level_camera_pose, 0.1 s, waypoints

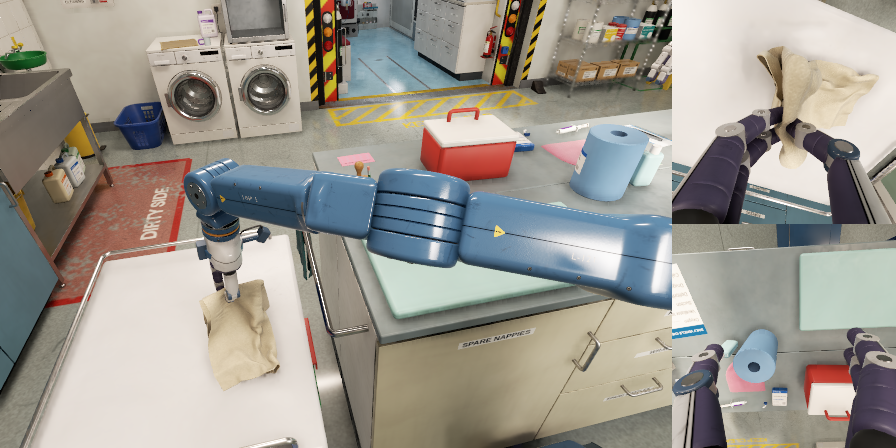R 741 254 856, 0 100 0, -98 0 -21, 126, tips 0 -75 146, 12 74 147, -12 74 147. L -217 528 509, -12 99 3, 46 8 -89, 0, tips 0 9 146, 12 -5 147, -12 -4 148. Camera 676, -2 59 80, 100 3 0
R685564464500600500402500479126t500500500i500500500m500500500 L446632377488599503546508411000t500500500i500500500m500500500

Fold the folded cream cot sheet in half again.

R685563464500600500402500479126 L446623375492600504546507411000t500474485i500520489m500522488
